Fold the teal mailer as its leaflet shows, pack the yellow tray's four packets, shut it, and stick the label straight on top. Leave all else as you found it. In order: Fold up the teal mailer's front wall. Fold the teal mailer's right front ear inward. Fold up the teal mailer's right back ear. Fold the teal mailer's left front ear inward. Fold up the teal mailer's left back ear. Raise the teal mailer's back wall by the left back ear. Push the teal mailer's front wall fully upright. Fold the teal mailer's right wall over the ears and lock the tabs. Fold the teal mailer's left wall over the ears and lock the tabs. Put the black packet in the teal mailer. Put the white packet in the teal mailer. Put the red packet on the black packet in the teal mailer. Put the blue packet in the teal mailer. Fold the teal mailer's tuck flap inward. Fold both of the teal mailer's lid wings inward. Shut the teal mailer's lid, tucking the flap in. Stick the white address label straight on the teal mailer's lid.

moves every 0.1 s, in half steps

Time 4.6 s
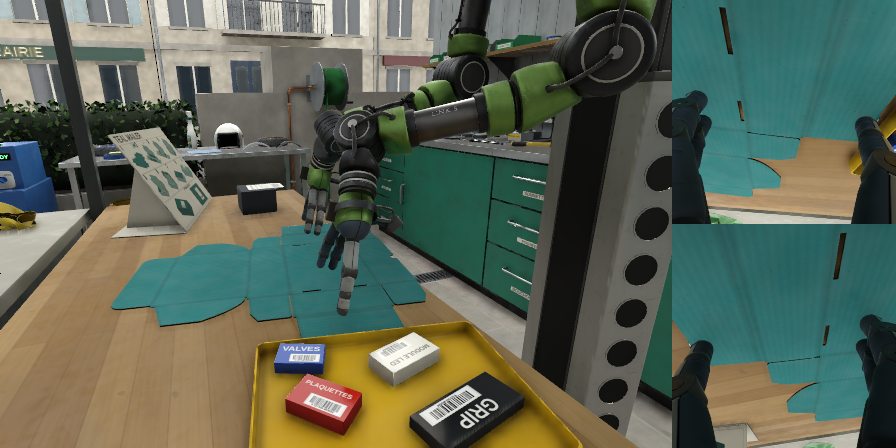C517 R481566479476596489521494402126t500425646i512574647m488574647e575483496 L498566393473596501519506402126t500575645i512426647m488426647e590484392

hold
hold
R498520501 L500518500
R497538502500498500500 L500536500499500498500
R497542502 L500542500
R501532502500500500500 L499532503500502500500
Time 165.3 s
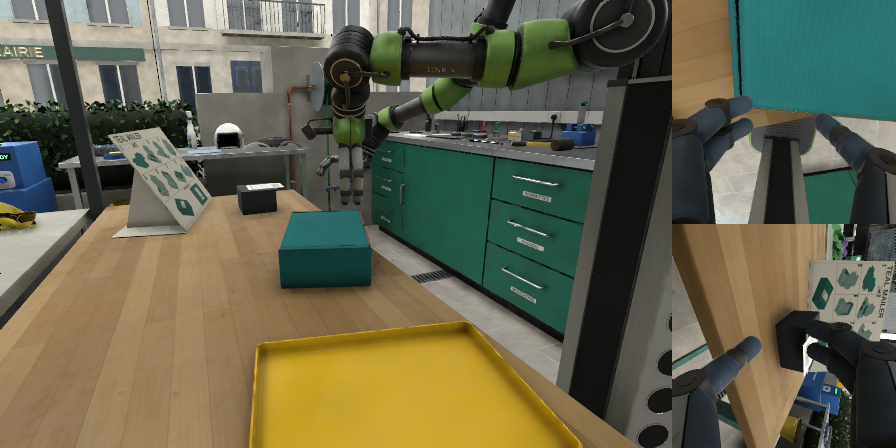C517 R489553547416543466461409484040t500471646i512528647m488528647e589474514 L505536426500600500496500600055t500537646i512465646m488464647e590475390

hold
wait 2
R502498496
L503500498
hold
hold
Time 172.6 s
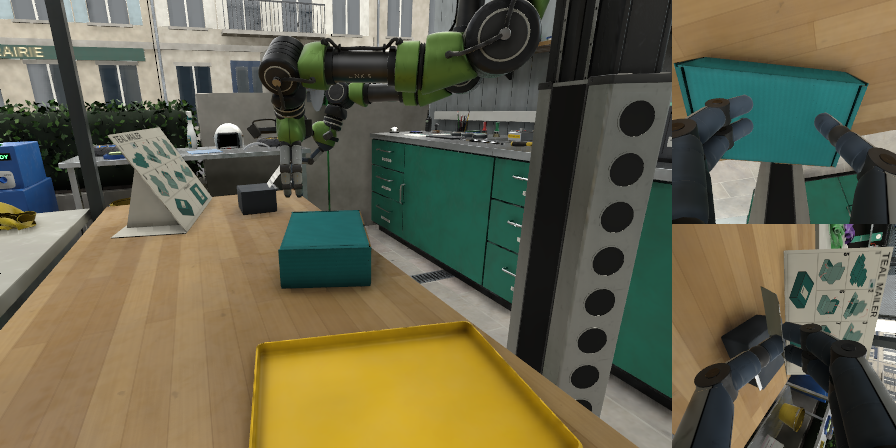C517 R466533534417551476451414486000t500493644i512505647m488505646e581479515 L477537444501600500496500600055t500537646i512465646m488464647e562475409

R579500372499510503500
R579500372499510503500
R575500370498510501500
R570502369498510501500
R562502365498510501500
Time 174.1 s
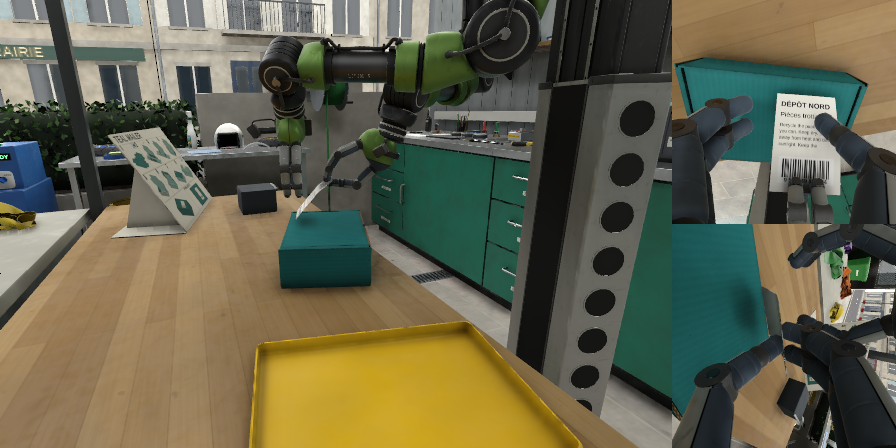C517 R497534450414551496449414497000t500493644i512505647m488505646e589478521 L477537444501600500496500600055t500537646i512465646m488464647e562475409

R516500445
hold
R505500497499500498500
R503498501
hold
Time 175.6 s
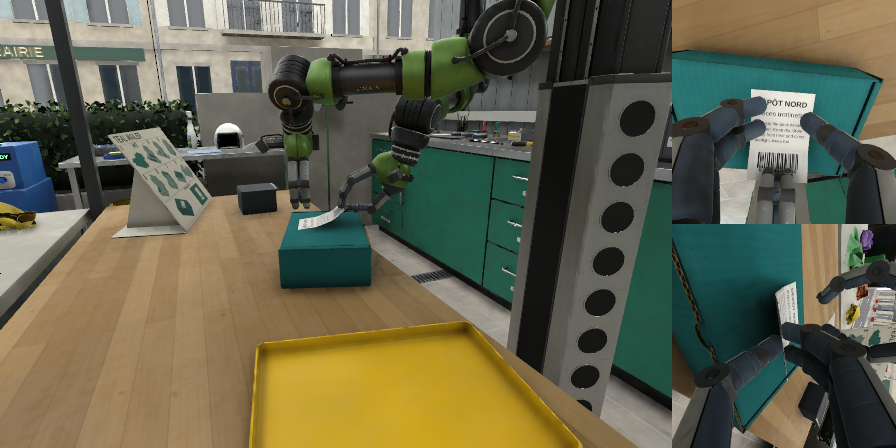C517 R504548446417556496444417498000t500492644i512505646m488505646e586478517 L481545445501600500496500600029t500523644i512477646m488477646e564476409

R510526500 L523550501t500503501
R506516501499500496500 L520546501
L514540500
L510536500
R503500501 L506526501
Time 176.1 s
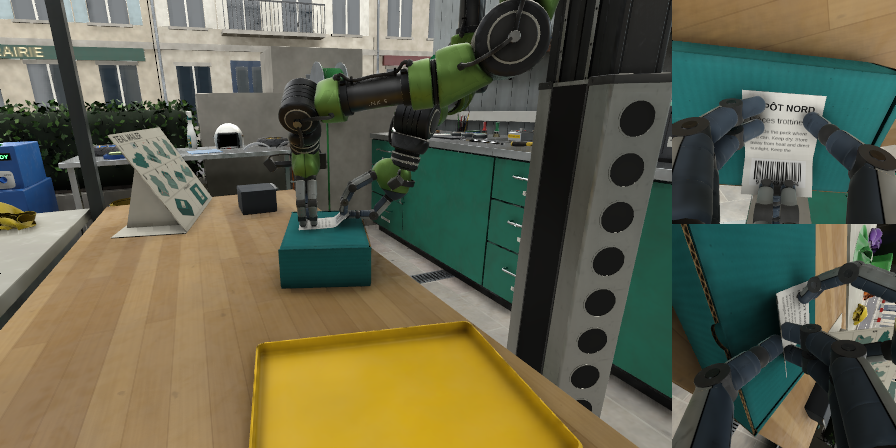C517 R505551446419558496442418498000t500492644i512505646m488505646e585479517 L484554445501600500496500600034t500526645i512475646m488475646e566476408

L503516501
R503500501 L504506499
L504492499
L520486501
L543484502
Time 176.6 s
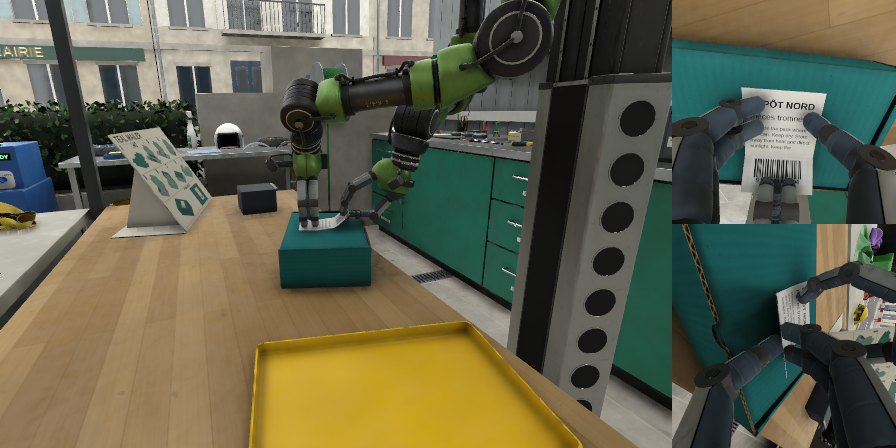C517 R504551446419558496442419498000t500492644i512505646m488505646e585479517 L485553445501600500496500600034t500526645i512475646m488475647e566476408

L553494502
L544514501
L526524502
L510524500
L504520502
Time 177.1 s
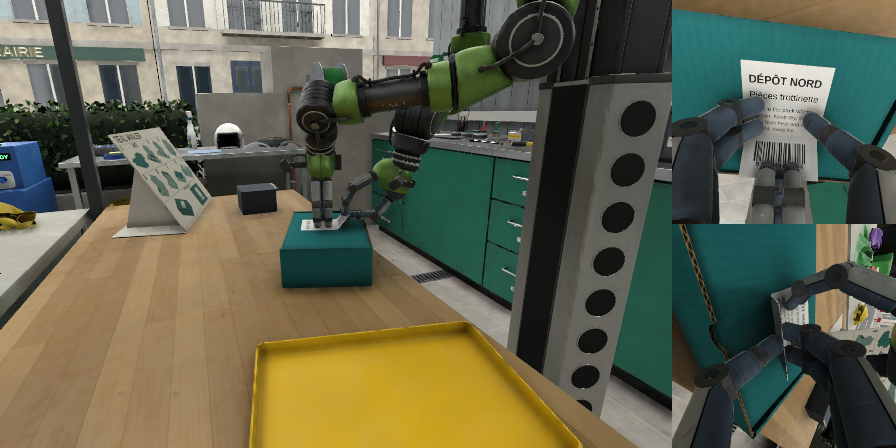C517 R505551446419558496442419498000t500492645i512504646m488505646e585478516 L491554446500600500496500600034t500526645i512474646m488475646e573477407

hold
hold
L504518499t500497500i500503500m500503500
Lt500494499i500505499m500505499
Lt500493498i500506499m500506499
Rt500506498i500494497m500493497 L503518498
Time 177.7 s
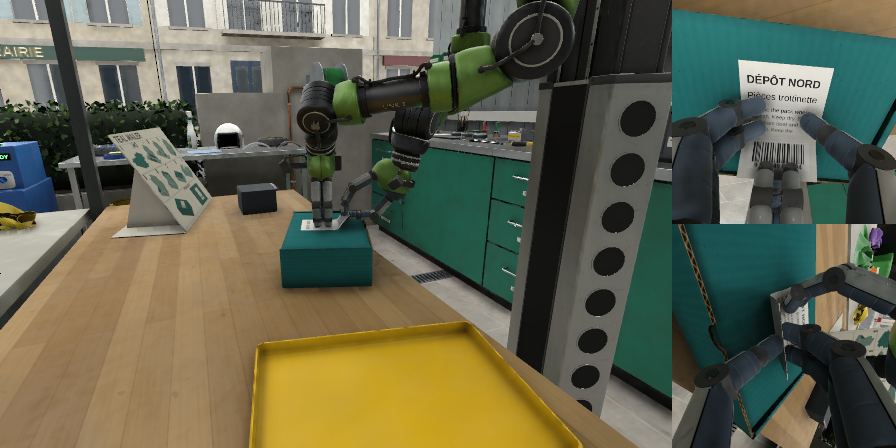C517 R505551446419558496442419498000t500492645i512504646m488505647e585479516 L491555446500600500496500600026t500521643i512477645m488478645e573478407

R502496499t500502499i500498499m500498499 Lt500496499
R503494501t500499500i500501500m500501500 Lt500499501i500503501
R503492501t500498500i500502500m500502500 Lt500501501i500501501m500500501
R504490499t500497500i500504500m500504500 Lt500502501i500500501
R504490499t500497499i500505500m500505500 Lt500503501m500499501
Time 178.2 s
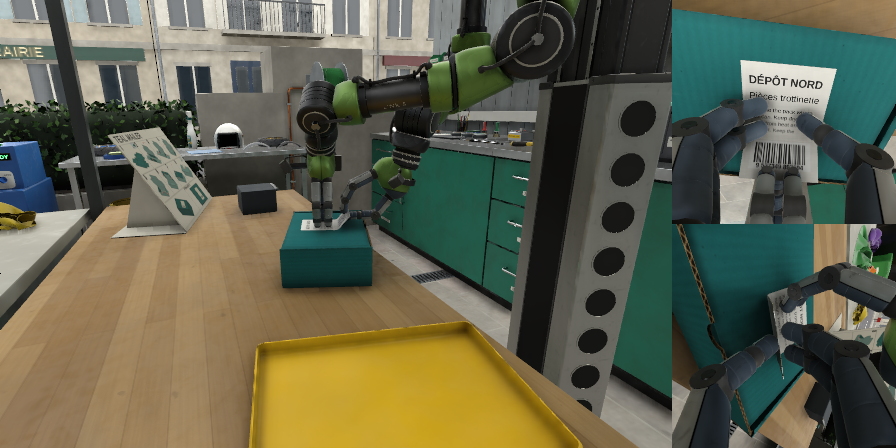C517 R505550446419558496442418498004t500486646i512507646m488507647e585479517 L491555445500600500495500600025t500520643i512477645m488478645e573478407

R504490499t500489499i500514500m500514500 Lt500504502i500499502
Rt500488499i500513500 Lm500498502
R506494501t500490498 Lt500505502
R506494501
R507494500
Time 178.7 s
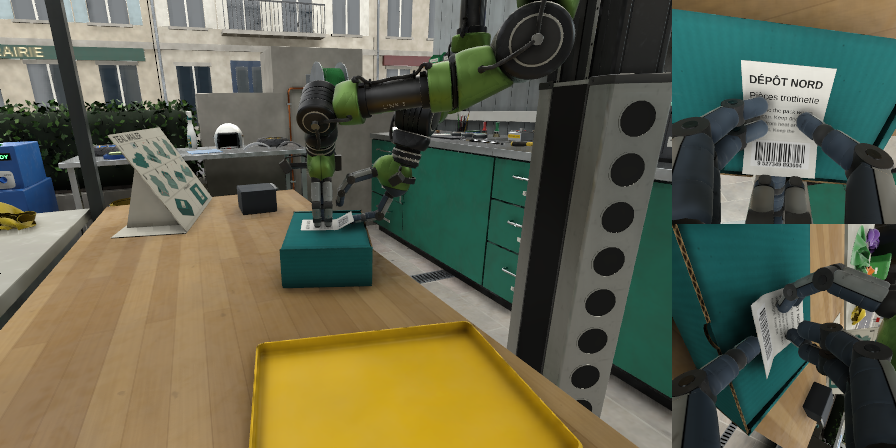C517 R505549446418557496443418498033t500471645i512521646m488520647e586478517 L491555445500600499495501600025t500520644i512478645m488479645e573478407

R508494502t500501499m500501500 Li500498501m500497501
R510494500t500503499
R510494500t500504500
R511496502t500505500 Lt500506502
R511496502t500505500
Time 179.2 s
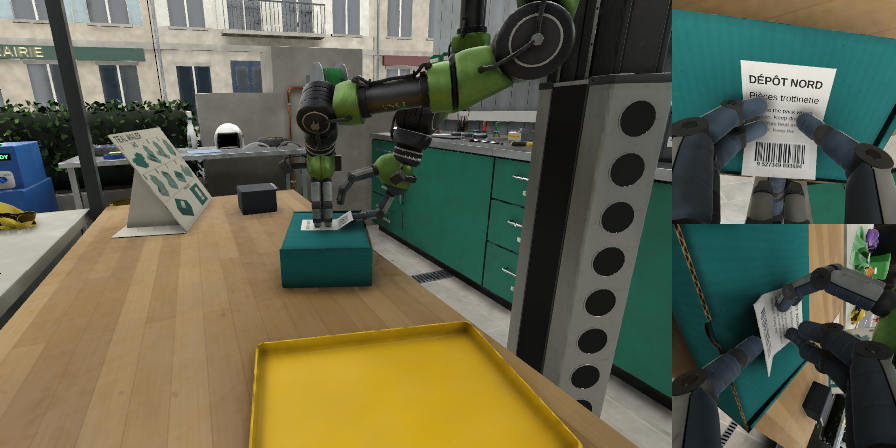C517 R506548446418557496443418498031t500473646i512521646m488521647e586478518 L491555445500600500496500600025t500520643i512477645m488478645e573478407

R511498502t500505499
R511498502t500505499
R511498502
R511496502
R508498502
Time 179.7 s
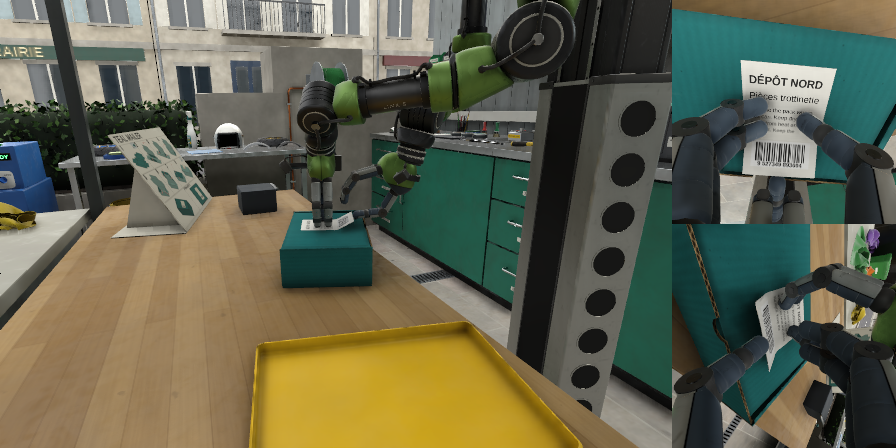C517 R507548446418558496442418498026t500478645i512521646m488521647e586478518 L491555445500600500496500600025t500520643i512477645m488478645e573478407

hold
R503500501
R503500501
hold
hold
hold
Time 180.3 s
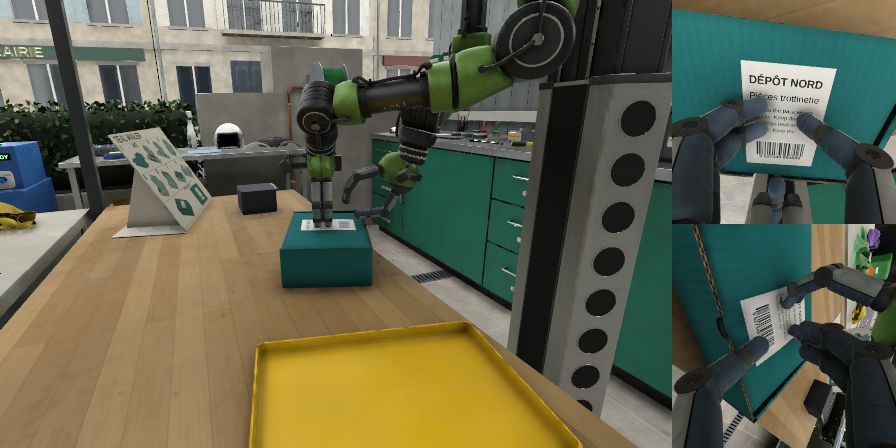C517 R508548446419558496442418498026t500478645i512521646m488521647e587478519 L491555445500600500496500600025t500520643i512477645m488478645e573478407

hold
hold
R498502501
R498502504
hold
hold
R498500501
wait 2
R514498500501500502500 L506504501
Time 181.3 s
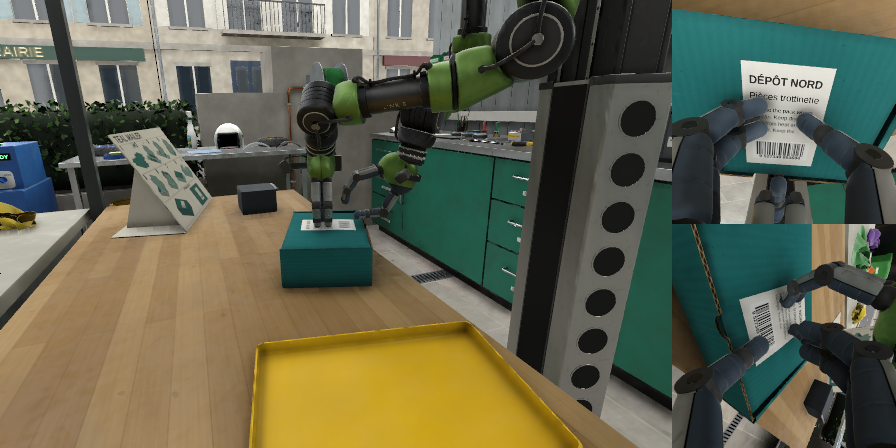C517 R508548446419558496442418498026t500478645i512521646m488521647e587478519 L491555445500600500496500600025t500520643i512477645m488478645e573478407

R532498500501502502500 L510492500
R550494499 L520482501500502500500
R562490501 L531476503
R574484502501500502500 L548474503i500499501
R580478503 L560482502
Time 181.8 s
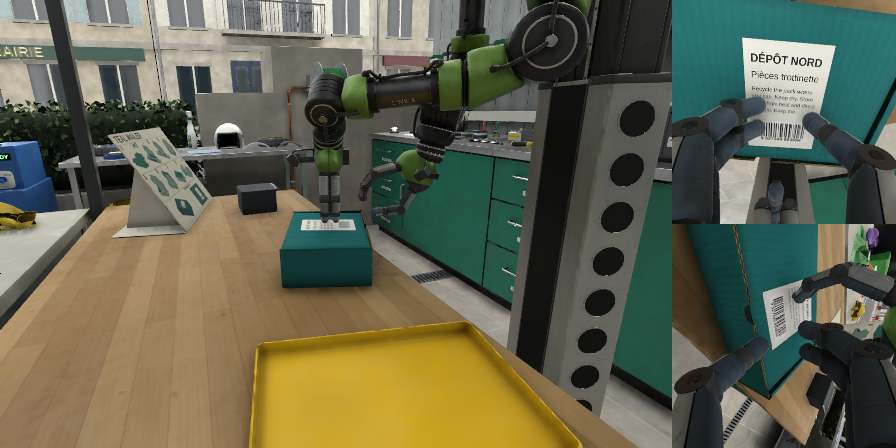C517 R519546447418557497443418498026t500478645i512521646m488521647e588478523 L497551446500600500496500600033t500526645i512475646m488476646e578478406

R567476502 L552494501
hold
hold
R503498501 L503502501
hold
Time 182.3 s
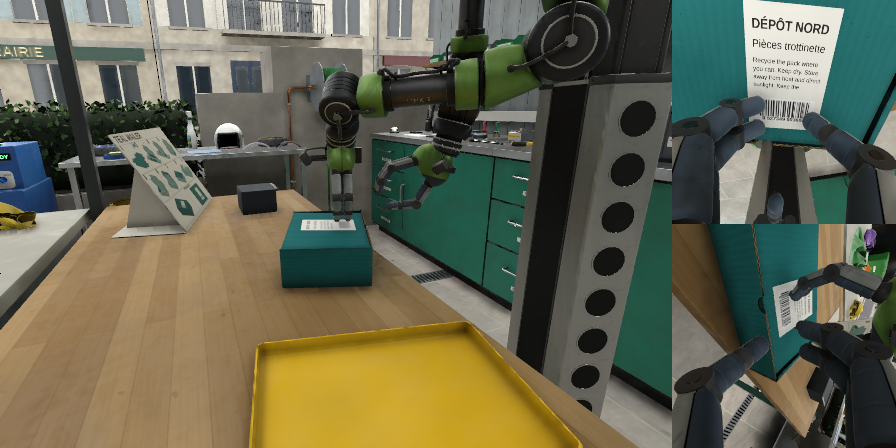C517 R525544447418557497443418498026t500478645i512521646m488521647e588478527 L501551446500600500496500600033t500526645i512475647m488476646e583479404

hold
hold
R516488501 L506506501
R527478501 L507514500
R537466501 L510524500
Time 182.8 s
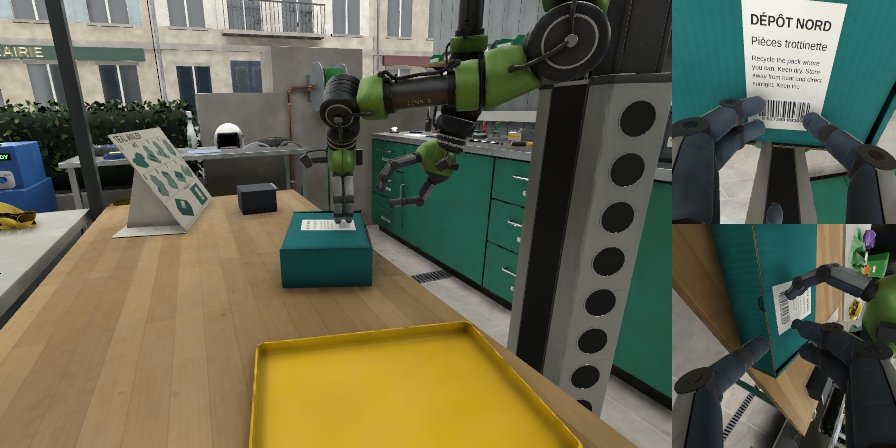C517 R527542447418557497443418498026t500478645i512521646m488521647e588477528 L502552446500600500496500600033t500526645i512475647m488476646e584479404

R538464503 L512526499
R530472501 L510522500
L507514500
Lt500501500
hold
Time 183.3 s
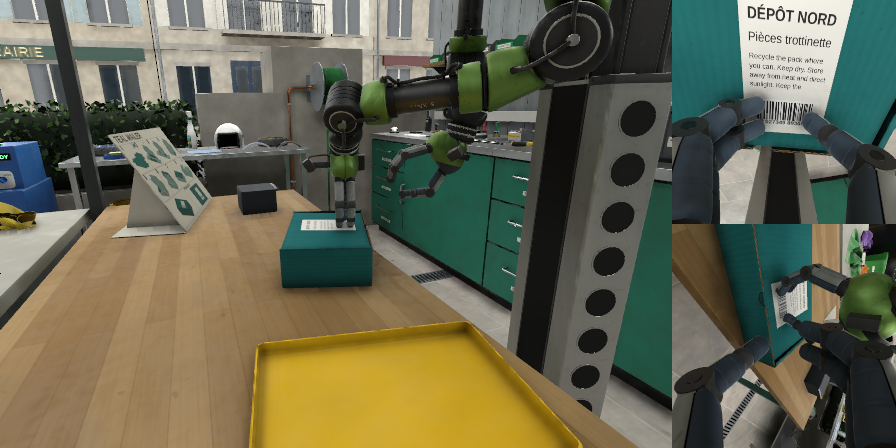C517 R532537447418557497443418498026t500478645i512521646m488521647e588477530 L503555446499600500496500600033t500525645i512475646m488476646e584478404

hold
L506490501t500506501i500495501m500495501
L506466501t500511501i500491501m500491501
L503434501t500512500i500489500m500492500
L497408499t500505500i500495500
L496392498t500500499i500499500
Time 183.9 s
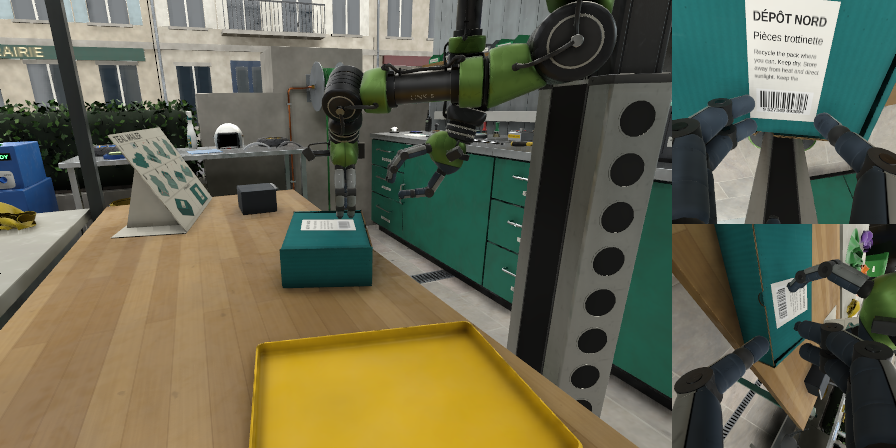C517 R532538447418557497443418498026t500478645i512521646m488521647e588477530 L503547446500600500496500600053t500537646i512466647m488468647e586479404

L494382499t500498500i500501500
L493376500t500498500
L493382500
L496414501
hold
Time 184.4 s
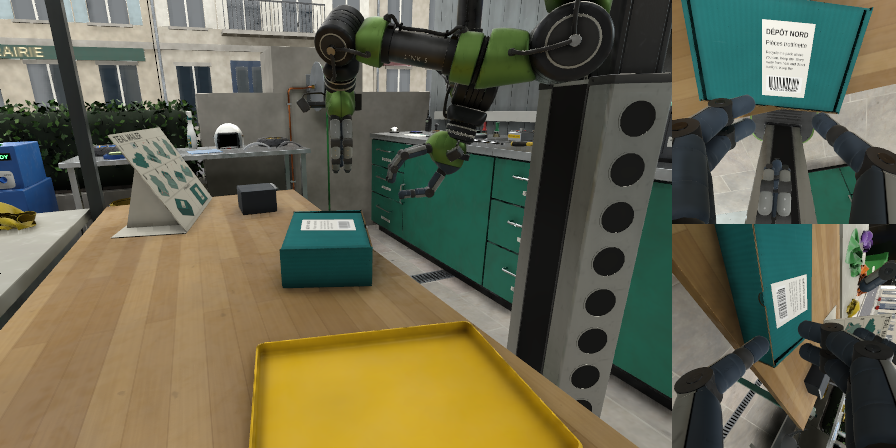C517 R532538447418557497443418498026t500478645i512521646m488521647e588477530 L501523446500600500496500600050t500534645i512466647m488467646e584479404

L502482499
hold
hold
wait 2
L501500502
L502500503
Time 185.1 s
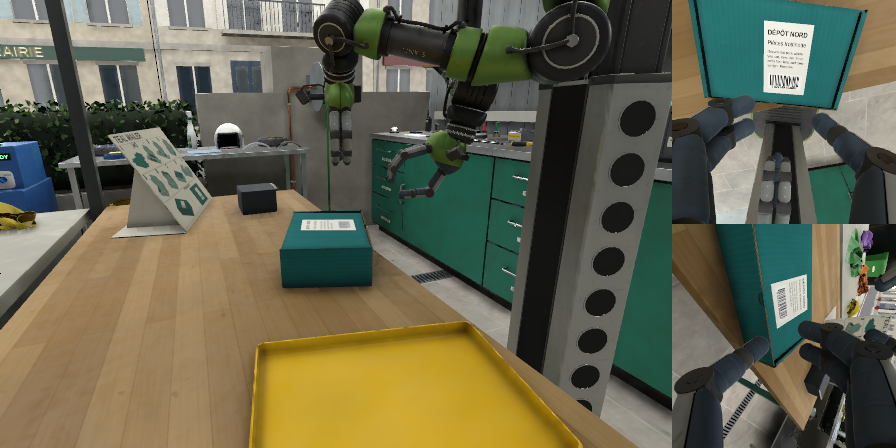C517 R532538447418557497443418498026t500478645i512521646m488521647e588477530 L501521446500600500496500600050t500534645i512466647m488467646e584479404

hold
hold
hold
hold
hold
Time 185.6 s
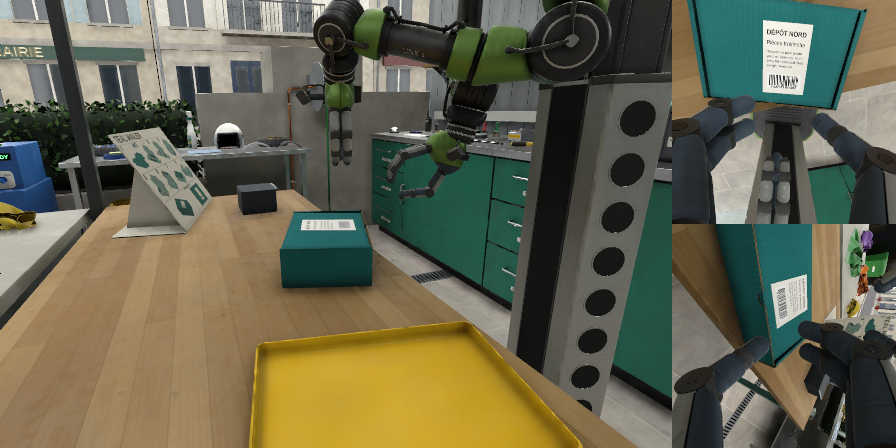C517 R532538447418557497443418498026t500478645i512521646m488521647e588477530 L501521446500600500496500600050t500534645i512466647m488467646e584479404

hold
hold
hold
hold
hold
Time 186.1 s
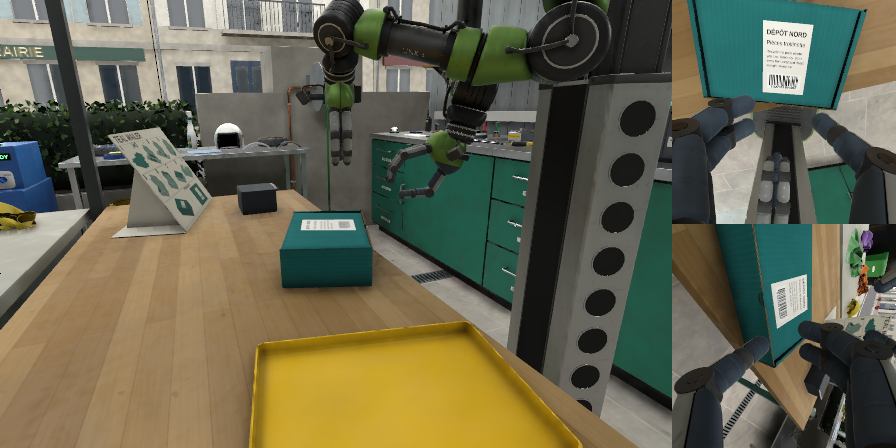C517 R532538447418557497443418498026t500478645i512521646m488521647e588477530 L501521446500600500496500600050t500534645i512466647m488467646e584479404

done
